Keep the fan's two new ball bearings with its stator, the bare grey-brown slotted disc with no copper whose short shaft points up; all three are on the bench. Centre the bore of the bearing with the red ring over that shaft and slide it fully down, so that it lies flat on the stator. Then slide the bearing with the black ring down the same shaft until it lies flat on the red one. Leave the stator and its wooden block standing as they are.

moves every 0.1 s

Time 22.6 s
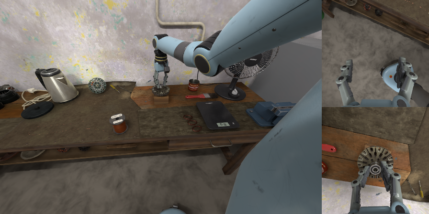C540 R500589405500600500406500466030e537524335 L380578250486592536590497544104e444553179

R500502500500500500500
R501501500
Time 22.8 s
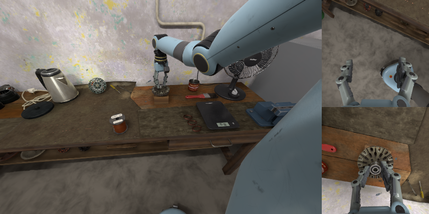C540 R500589405500600500406500466030e537524335 L380578250486592536590497544104e444553179

hold
hold
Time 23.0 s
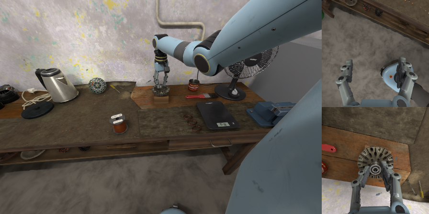C540 R500589405500600500406500466030e537524335 L380578250486592536590497543104e444553179

hold
hold
R501500500500500500517
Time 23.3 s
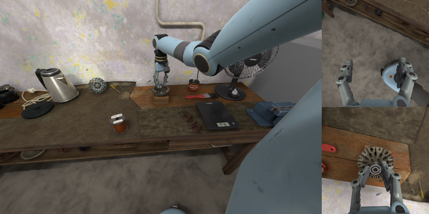C540 R500589405500600500406500466030e537524335 L380578250486592536590497543104e444553179

hold
hold
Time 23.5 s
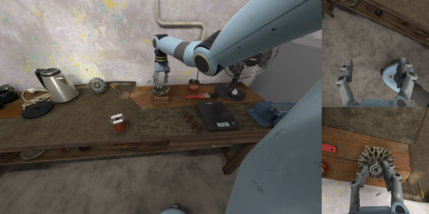C540 R500589405500600500406500466045e537524335 L380578250486592536590497543104e444553179

hold
hold
hold
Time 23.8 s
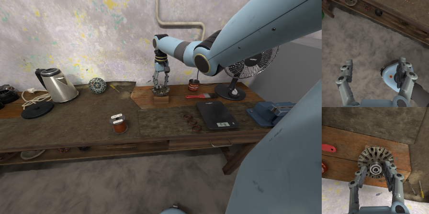C540 R500589405500600500406500466047e537524335 L380578250486592536590497543104e444553179

R500494500500500500507
R500486500501500500500
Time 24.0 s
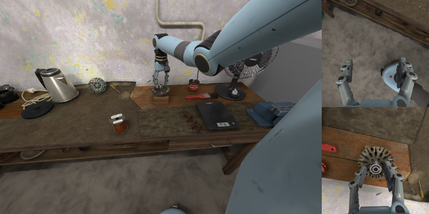C540 R500589405500600500406500466048e537524335 L380578250486592536590497543104e444553179

R501477498508500502500
R503471494515500505500
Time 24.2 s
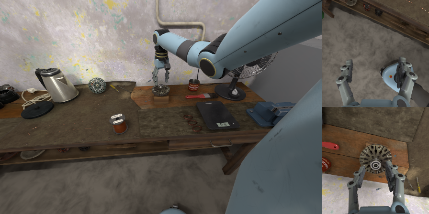C540 R500583404498600508406501466054e541526334 L380578250486592536590497543104e444553179

R506466485519500507500
R508464478519500507500
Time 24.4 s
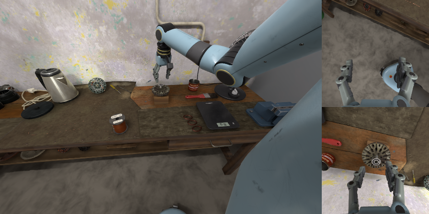C540 R501575401493597522406501467054e553530330 L380578250486592536590497543104e444553179

R507468476519499507500
R506474478518499507500
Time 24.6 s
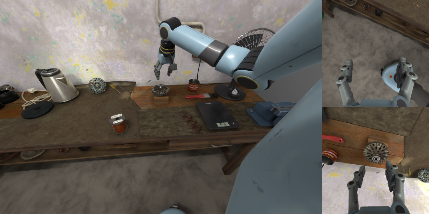C540 R503569397488593536406501466054e566531326 L380578250486592537590497543104e444553179

R504480484518499507500
R502486489517499507500
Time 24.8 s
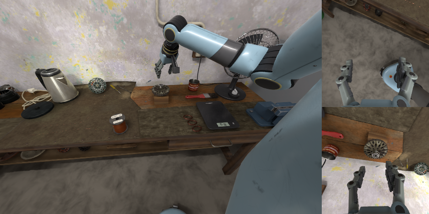C540 R504565394484587547406501466054e576530324 L380578250486592536590497543104e443553179

R500492494511500505500
R500497498504500502500
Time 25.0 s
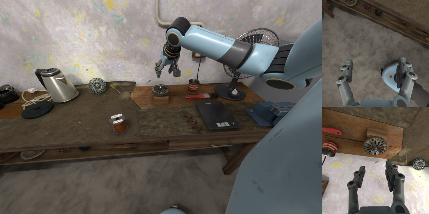C540 R504563393481583553406501466054e582528322 L380578250486592536590497543104e443553179

hold
hold
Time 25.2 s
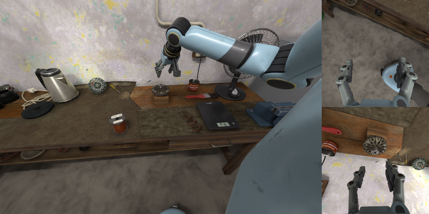C540 R504564393482583553406501466054e582528322 L380578250486592536590497543104e444553179

hold
hold
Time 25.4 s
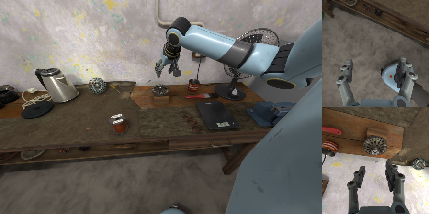C540 R504564393482583553406501466054e582528322 L380578250486592536590497543104e444553179

hold
hold
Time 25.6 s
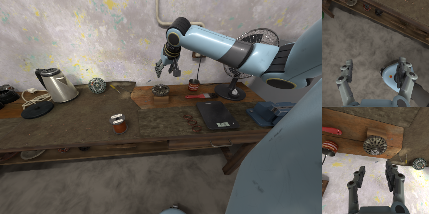C540 R504564393482583553406501466054e582528322 L380578250486592536590497543104e444553179

hold
hold
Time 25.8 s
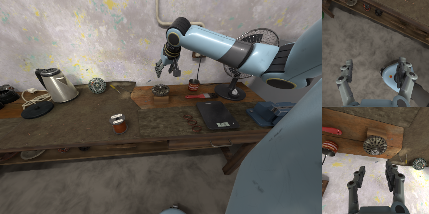C540 R504564393482583553406501466054e582528322 L380578250486592536590497543104e444553179

hold
hold
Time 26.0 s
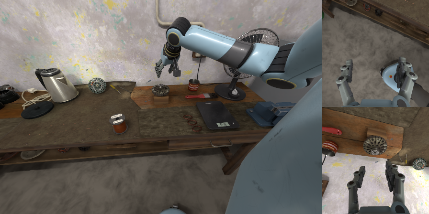C540 R504564393482583553406501466054e582528322 L380578250486592536590497543104e444553179

done
